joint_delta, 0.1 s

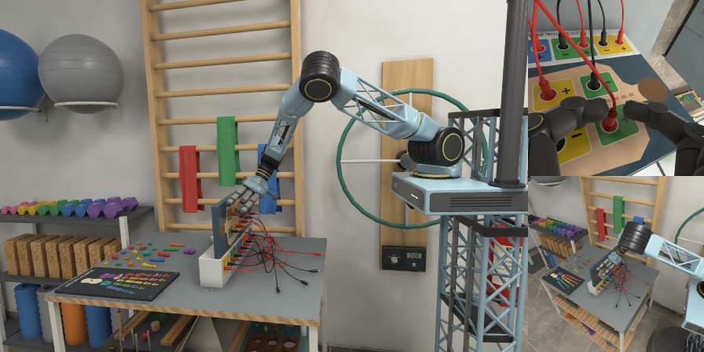R joints -28 60 -58 113 -72 -69 7, 776 -59 1047, 49 37 -79, -1 91 41, 15, tips 0 -20 158, 30 123 158, 0 18 160, -30 125 157. Torso joints 664. Camera 542 1211 1394, 10 -98 -15, -99 -10 -4

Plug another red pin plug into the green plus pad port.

R501501501500501500499499t500500500i500502498m500500500r500500500
